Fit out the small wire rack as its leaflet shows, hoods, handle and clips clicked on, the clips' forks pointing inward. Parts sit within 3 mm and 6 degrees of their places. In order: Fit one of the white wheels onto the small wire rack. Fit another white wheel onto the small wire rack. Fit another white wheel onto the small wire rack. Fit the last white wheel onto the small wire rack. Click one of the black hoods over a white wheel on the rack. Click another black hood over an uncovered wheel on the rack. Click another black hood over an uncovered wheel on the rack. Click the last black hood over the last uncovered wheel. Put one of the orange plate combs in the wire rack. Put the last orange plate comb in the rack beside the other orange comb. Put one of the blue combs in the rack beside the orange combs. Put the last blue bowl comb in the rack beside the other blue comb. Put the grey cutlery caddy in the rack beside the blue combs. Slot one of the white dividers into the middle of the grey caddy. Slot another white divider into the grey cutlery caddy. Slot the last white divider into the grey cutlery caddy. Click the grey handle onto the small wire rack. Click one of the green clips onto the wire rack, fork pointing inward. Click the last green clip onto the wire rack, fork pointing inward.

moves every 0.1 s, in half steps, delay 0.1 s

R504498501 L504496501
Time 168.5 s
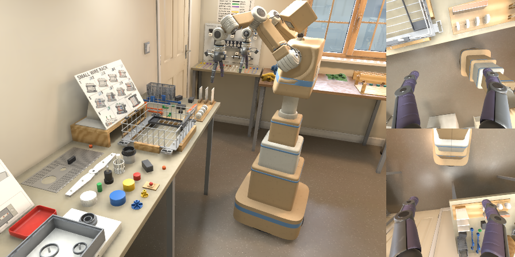C526 R591614728500600500454500411126t500426646i500574647e637535760 L539606637500600500546500589126t500575646i500426647e590527660

R504492501 L504492501e492504503
R504480501e490500502 L504480501e484502509
R503464500e483492504 L503464500e481494512
R504452501e485482502 L503450500e479484511
R504442501e489472498 L503440500e483474504
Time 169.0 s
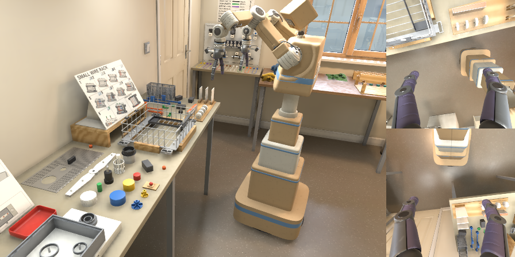C526 R591609728500600500454500411126t500426646i500574647e636534760 L539601637500600500546500589126t500575646i500426647e588527662

R504446501e493468496 L504444501e490466499
R504452501e496462496 L504450501e494460497
R506454500e498458496 L504454501e496458496
R504454501e498458496 L504454501e496458496
R504460501e496462499 L504460501e496460499
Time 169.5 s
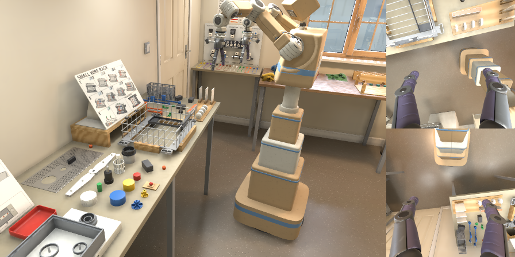C526 R591596728500600500454500411126t500426646i500574647e634524760 L539588637500600500546500589126t500575646i500426647e586517663

R504476501e494474500 L504476501e494472500
Le494490500
hold
hold
hold
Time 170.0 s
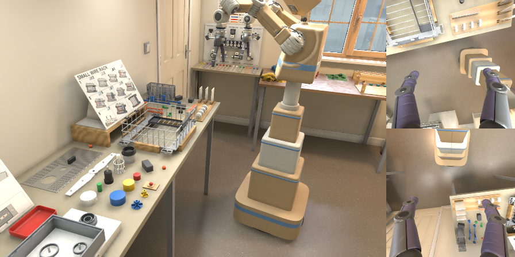C526 R591592728500600500454500411126t500426646i500574647e634518761 L539585637501600500546500589126t500575646i500426647e586511664

hold
B502501503
B507503513
B514507526
B521511540
B527514551
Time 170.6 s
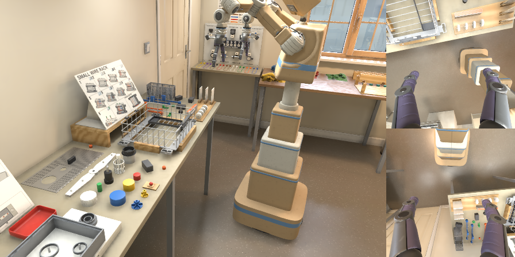C526 R587592726500600500458500409126t500426646i500574647e628518759 L538584633500600500542500591126t500575646i500426647e583511660

B533517561
B536519567
B539522573
B539522574
B537520570
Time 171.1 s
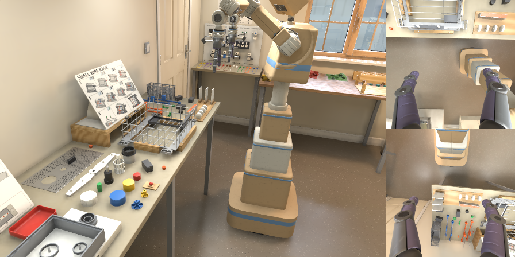C526 R561592705500600500479500402126t500426646i500574647e594518747 L534584604501600500521500598126t500575646i500426647e573511641

B535519566
B531517559
B526514549
B519509535
B512505521
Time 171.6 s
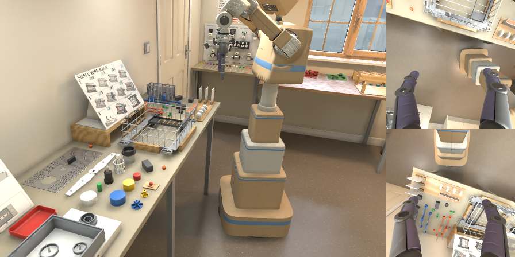C526 R541592679500600501501501400126t500426646i500574647e565518728 L537585574501600500499500600126t500575646i500426647e567511620

B505502510
B505500510
B511499519
B519499531
B525499541
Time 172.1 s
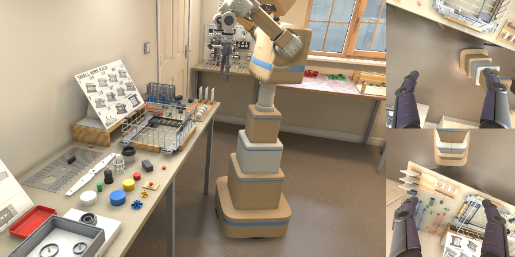C526 R538591673499600500508500400126t500426646i500574647e556518722 L541584568500600500493500600126t500575646i500426647e566511615

B531499551
B536499559
B538499563
B540499567
B541499568
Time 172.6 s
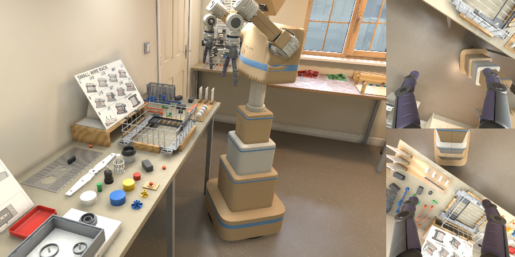C526 R523592655500600500526500403126t500426646i500574647e534518707 L545584552501600500474500597126t500575646i500426647e563511603

B540499566
B537499560
B534499555
B528499547
B522499537
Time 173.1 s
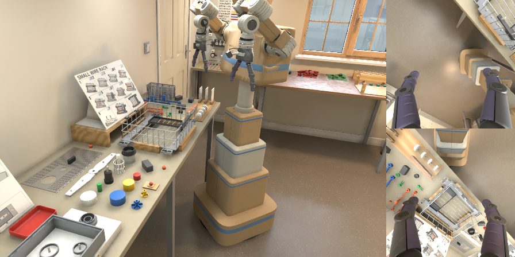C526 R512592631500600500547501412126t500426646i500574647e510518685 L556584536501600500453500589126t500575646i500426647e562511590

B515499525
B508499513
hold
hold
hold
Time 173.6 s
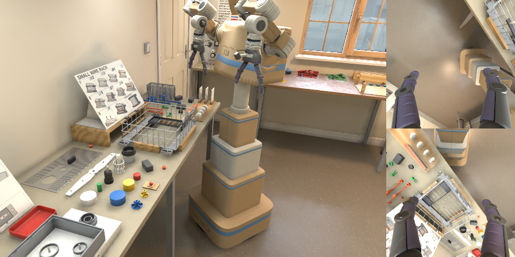C526 R509592622500600500554500416126t500426646i500574647e503518676 L561584531500600500446500584126t500575646i500426647e563511585

hold
hold
hold
hold
Rt500502500i500498500
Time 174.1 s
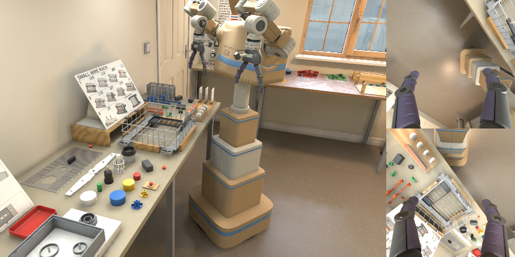C526 R509592622500600500554500416126t500426646i500574647e503518675 L561584531501600500446500584126t500575646i500426647e563511585

R502504510500498500500t500512500i500488500
R502516518500494500500
R505536534500488500500t500511500i500489500
R508556551500484500500t500507499i500490499
R512570562499478499500t500506500i500489500
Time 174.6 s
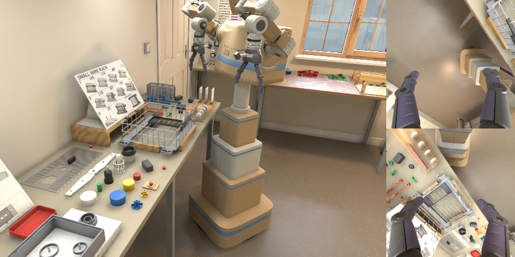C526 R510596625499600501557501418107t500438646i500562647e499520677 L561584531500600500447500585126t500575646i500426647e563511585

R514578569499476499500t500505500i500489500
R514582571500474500500t500506500i500488500
R515580570500474500500t500507500i500489500
R514582571500474500500t500508500i500489500
R514582569501474499500t500508500i500488500
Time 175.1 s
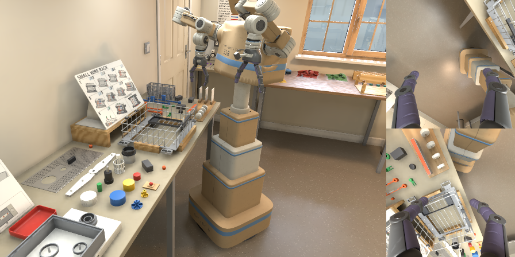C526 R513617642499600500574500432082t500447646i500546647e485532684 L561584531501600500447500585126t500575646i500426647e563511585

R512582570501474499500t500508500i500488500
R512582570500474500500t500508500i500494500
R514580569500476500500t500508500i500495500
R515582567500476500500t500511500i500496500
R514582566500476500500t500501500i500497500
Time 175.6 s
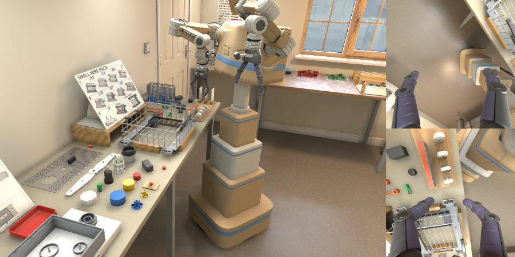C526 R516639659500600500587500451057t500459646i500533647e478548688 L561584531501600500447500585126t500575646i500426647e563511585

R512584564500476500500t500509498i500484496
R510572552500480500500t500505500i500499500
R509560541500484500500t500512498i500487497
R506542527t500502501i500507502
R502524513499496501500i500505501
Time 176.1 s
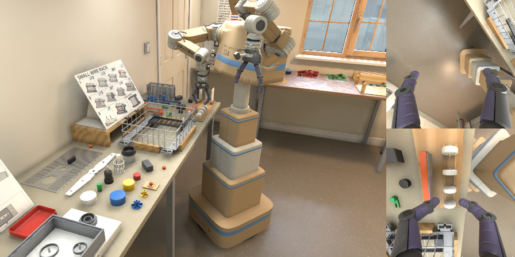C526 R519659673500600500595500469037t500470646i500524646e476566692 L561584531501600500447500585126t500575646i500426647e563511585

R502510504t500497501
R503504503
R501500501
Ri500501500
hold
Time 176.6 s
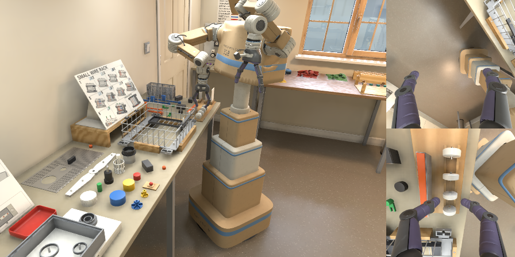C526 R519663674500600500596500471042t500470646i500529647e476570693 L561584531501600500447500585126t500575646i500426647e563511585

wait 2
R500498500
R498500496
R498506496
R498512496500500497500
R500522500
R501528501
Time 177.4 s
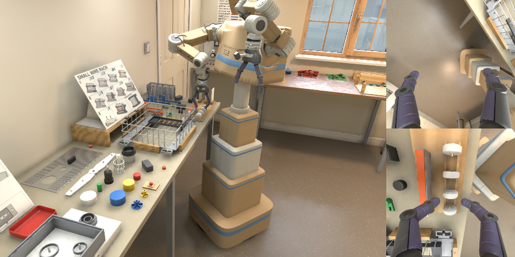C526 R519664673500600500596500471042t500470646i500529647e476570693 L561584531501600500447500585126t500575646i500426647e563511585

R503532503
R501528501
R501520501
R501510501
R500504503
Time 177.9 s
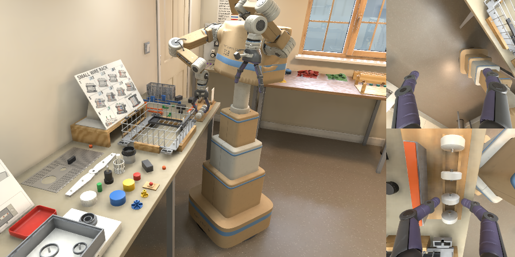C526 R519672673501600500596499471042t500470646i500529647e477576695 L561584531501600500447500585126t500575646i500426647e563511585

hold
hold
Rt500502500i500498500
Rt500505500i500495500
hold
Rt500505500i500495500
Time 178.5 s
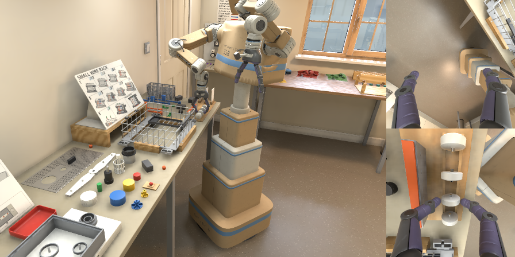C526 R518673673501600500596499471037t500473646i500527647e477577695 L561584531501600500447500585126t500575646i500426647e563511585

Rt500501500i500499500
Rt500504499i500493498
R503498503t500509497i500487496
Rt500511496i500483494
Ri500484495
Rt500511497i500484495
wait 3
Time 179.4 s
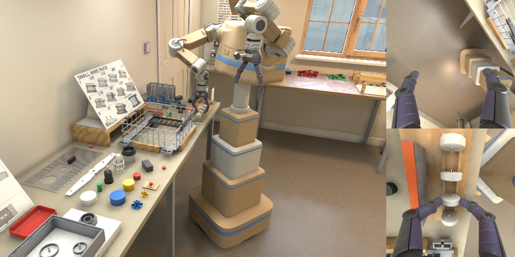C526 R519673673501600500596499471031t500476646i500524646e477577695 L561584531501600500447500585126t500575646i500426647e563511585

R501488501
R501476501
R500454500
R497432495
R489430477
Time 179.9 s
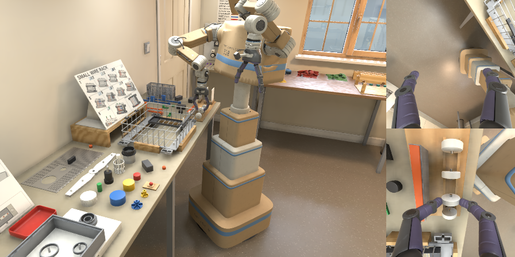C526 R518666673501600500596499471031t500476646i500524646e477574695 L561584531501600500447500585126t500575646i500426647e563511585

R479444452
R471468428500502500500
R464492414
R458508406500502500500
R460514407
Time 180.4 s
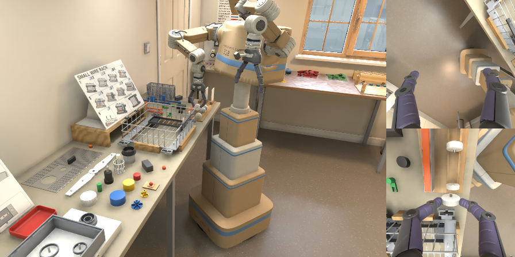C526 R511658656501600500595499470031t500476646i500524646e477564690 L561584531501600500447500585126t500575646i500426647e563511585

R466518421499502501500
R475522440
R485522465
R494518486
R497510500
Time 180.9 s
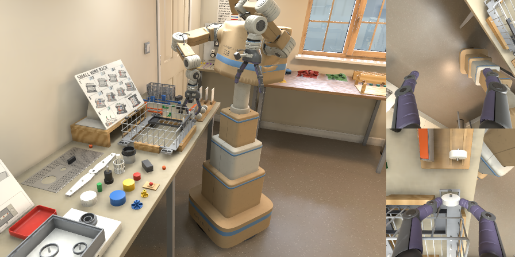C526 R504663640501600501595499469031t500476646i500524646e483566681 L561584531500600500447500585126t500575646i500426647e563511585

R500504503
hold
hold
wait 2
R500498506
R500500506499500499500
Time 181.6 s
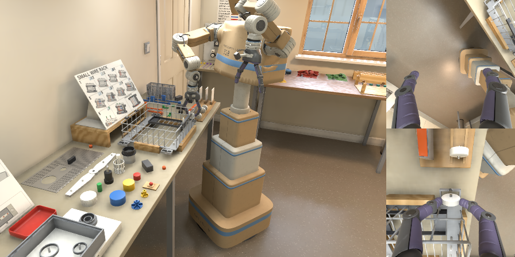C526 R504664640500600500595500469031t500476646i500524646e484567681 L561584531501600500447500585126t500575646i500426647e563511585

R500502503
R500504503
R502506504
R502508504
R500508503
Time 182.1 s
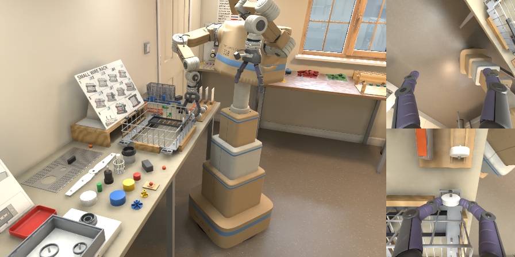C526 R504666640501600500595499469031t500476646i500524646e483568682 L561584531501600500447500585126t500575646i500426647e563511585

R500510503
R500510503
R500510503
R501508501
R503508503
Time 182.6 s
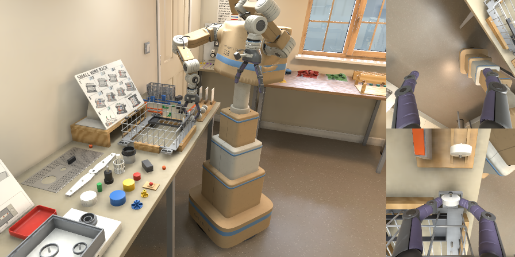C526 R504669640501600500595499469031t500476646i500524646e484571682 L561584531501600500447500585126t500575646i500426647e563511585

R502508504
R500508503
R500498503t500508498i500488497
Rt500504499i500492498
hold
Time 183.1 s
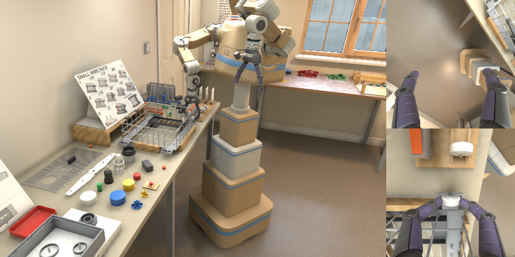C526 R504670640501600500595499469031t500476646i500524646e485572681 L561584531500600500447500585126t500575646i500426647e563511585

hold
hold
R502498504t500504499i500493498
Rt500502500i500497500
Rt500499500i500501500
Rt500497500i500503500
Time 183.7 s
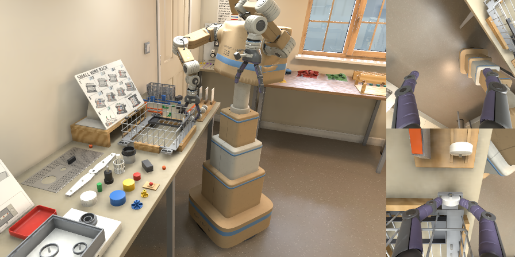C526 R504670640501600500595499469033t500475646i500525647e485572681 L561584531501600500447500585126t500575646i500426647e563511585

Rt500496500i500504500
hold
hold
Rt500499500
R501496501t500499500
R500486503t500499500
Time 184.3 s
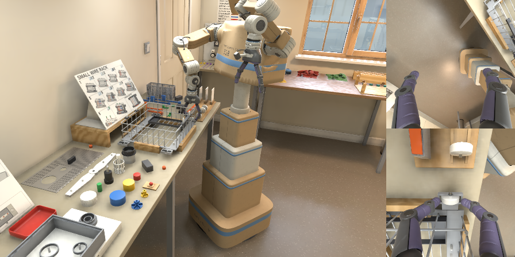C526 R504670640501600500595499469041t500471646i500529647e484572681 L561584531501600500447500585126t500575646i500426647e563511585

R500472503t500499500
R503450508
R506434514
R516442533
R526464555501498501500
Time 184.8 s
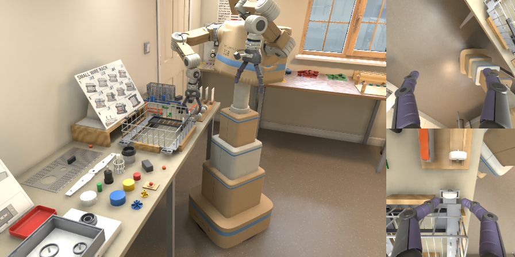C526 R505660641501600499595499469042t500470646i500529647e482566683 L561584531501600500447500585126t500575646i500426647e563511585

R537494576
R541518580
R536530570501498499500
R524532551
R516526530
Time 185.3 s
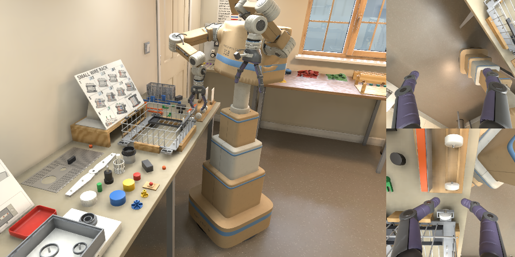C526 R513662658500600499596499470042t500470646i500529647e478568690 L561584531501600500447500584126t500575646i500426647e563511585

R506518514
R503508505
hold
R501500501
hold
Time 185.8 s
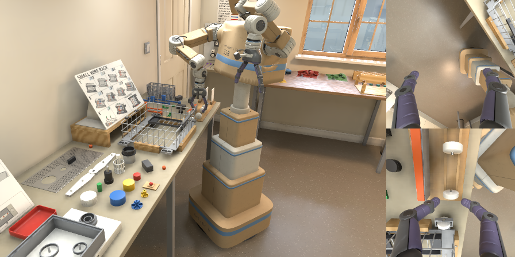C526 R515665661501600500596499471042t500470646i500529647e478572691 L561584531501600500447500585126t500575646i500426647e563511585

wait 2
R503500503
R504508504500500503500
R504518504
R502526504
R500528503
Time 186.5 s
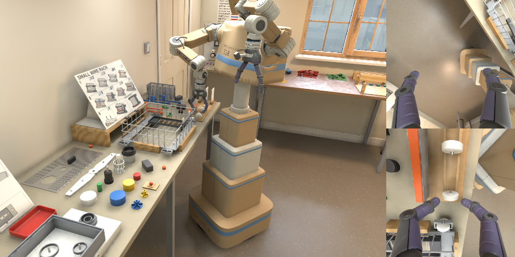C526 R515668661500600500596500470042t500470646i500529647e479574690 L561584531501600500447500585126t500575646i500426647e563511585

R500520503
R501512501
R503504503
hold
R500498503
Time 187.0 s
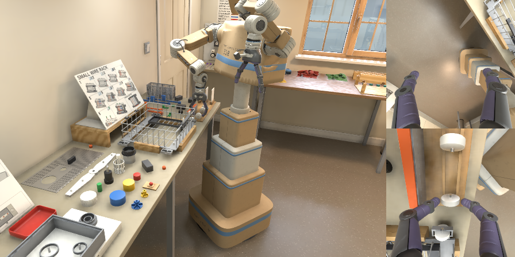C526 R515673661500600500596500471042t500470646i500529647e480577691 L561584531501600500447500585126t500575646i500426647e563511585

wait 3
Rt500505500i500495500
hold
Ri500495500
Rt500499500i500498500
Rt500504499i500494498
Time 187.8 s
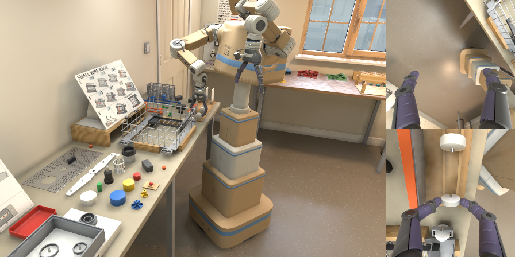C526 R515673661500600500596500471036t500474646i500526647e480577691 L561584531501600500447500585126t500575646i500426647e563511585

Rt500508498i500487496
Rt500512497i500483495
Ri500484495
Rt500512497i500484495
Ri500484495
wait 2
R503492503
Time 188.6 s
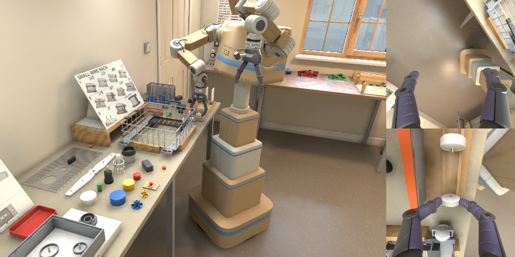C526 R515673661500600500596501471032t500475646i500524646e480577691 L561584531501600500447500585126t500575646i500426647e563511585

R503480503
R496460502
R483438501
R460432499
R431440500
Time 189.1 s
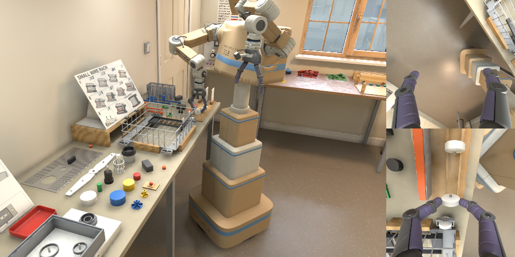C526 R513664661499600500596500471032t500475646i500524646e478572691 L561584531501600500447500585126t500575646i500426647e563511585

R408460498
R395480494
R392496495
R391502496
R391506496
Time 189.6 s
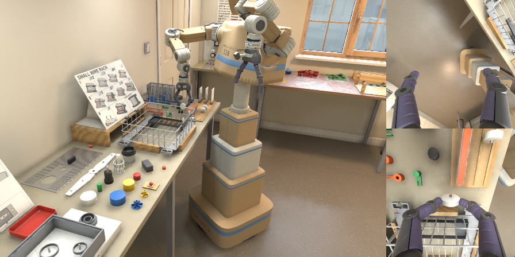C526 R487657659500600500596500471032t500475646i500524646e471563702 L561584531501600500447500585126t500575646i500426647e563511585

R391506496499502501500
R389508495
R391510496
R402514495
R420516496
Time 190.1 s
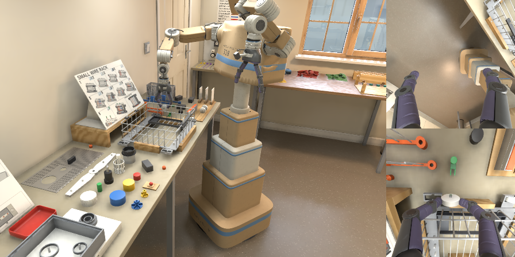C526 R458660658501600500595499469032t500475646i500524646e471563704 L561584531501600500447500585126t500575646i500426647e563511585

R443518497
R472516499
R494512500
R501506501
hold
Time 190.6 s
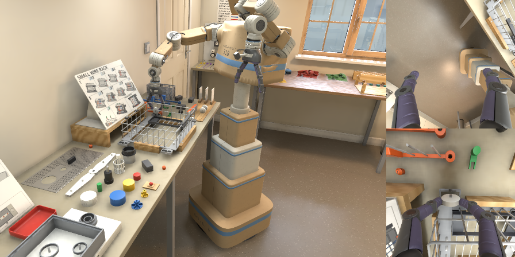C526 R448665657500600500595500470032t500475646i500524646e474567697 L561584531501600500447500585126t500575646i500426647e563511585

R503498503
hold
hold
R504498504499500501500
R505498507496500502500
R505498507495500503500
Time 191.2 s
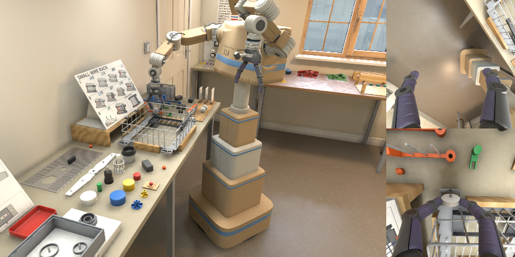C526 R448665657499600499595501470032t500475646i500524646e474567697 L561584531501600500447500585126t500575646i500426647e563511585

R505500507
R503502503
R503506503
R503508503
R503508503
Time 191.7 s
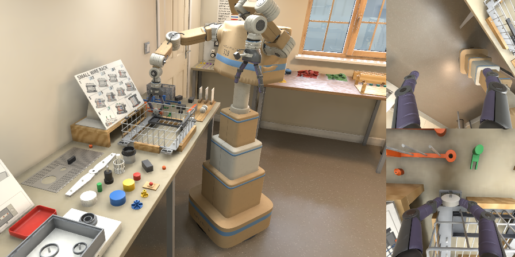C526 R448666658498600497595501470032t500475646i500524646e473568700 L561584531501600500447500585126t500575646i500426647e563511585

R503508503
R503506503
R503506503
R504508501
R503508503
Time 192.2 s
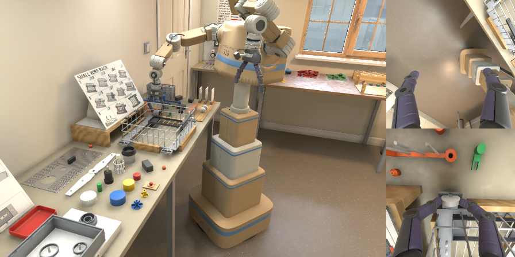C526 R448669658498600497595501470032t500475646i500524646e473570700 L561584531501600500447500585126t500575646i500426647e563511585

R503508503
R503506503
R503496503t500508498i500488497
Rt500505498i500492498
hold
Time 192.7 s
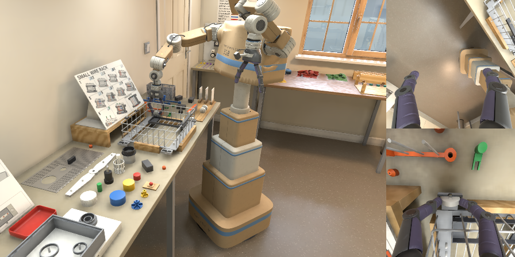C526 R448670658498600498595501470032t500475646i500524646e474571699 L561584531501600500447500584126t500575646i500426647e563511585

hold
hold
Rt500505499i500494498
Rt500502500i500498500
Rt500499500i500501500
Rt500497500i500503500
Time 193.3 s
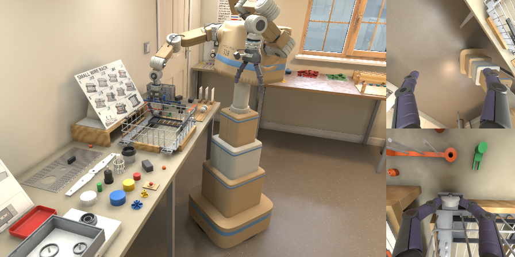C526 R448670658498600497595501470033t500474646i500524646e474571699 L561584531501600500447500585126t500575646i500426647e563511585

Rt500496500i500504500
hold
Rt500499500
Ri500502500
R503496503
R503488503
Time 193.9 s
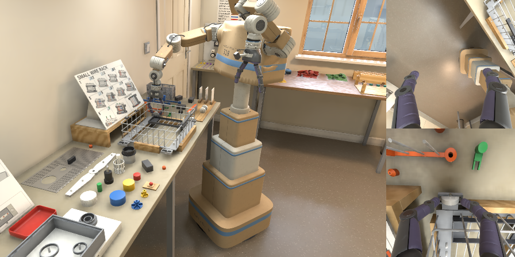C526 R448670658498600497595501470041t500470646i500528646e474571699 L561584531501600500447500585126t500575646i500426647e563511585

R503476503
R503460503
R501448501
R503452503
R503466503
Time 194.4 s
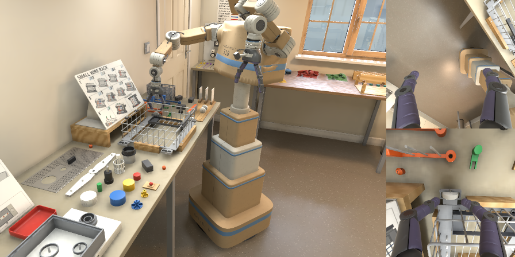C526 R448663658498600497595501470042t500470646i500529646e472566701 L561584531501600500447500585126t500575646i500426647e563511585

R503482503
hold
hold
hold
B499500499
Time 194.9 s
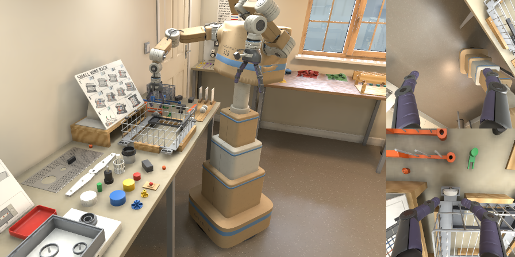C526 R448659658498600497595501470042t500470646i500529646e471563702 L561584531501600500447500585126t500575646i500426647e563511585

B493504491
B482511477
B469519461
B459526448
B452531439
